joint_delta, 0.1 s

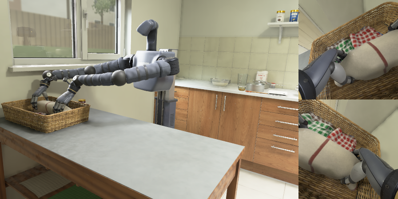R joints 68 40 -62 43 90 -61 -24, 690 -372 70, -15 13 -98, 93 35 -9, 78, tips 11 1 125, 19 96 124, 4 91 125, -12 87 121, -27 89 109. L joints 76 -16 -92 49 45 -70 101, 621 -186 70, 1 -27 -96, -93 -36 9, 60, tips 10 -9 124, 20 -87 125, 4 -81 125, -12 -78 122, -27 -80 109. Torso joints 681. Base. Camera 1057 1263 463, -61 -77 -21, -79 62 4

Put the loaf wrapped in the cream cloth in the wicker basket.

R491512499524500497509485t504513501i502488501m501499500r500501500l500500500 L495499500507498500504485t504494500i501505500m500500500r500499500l500499500 B500500500
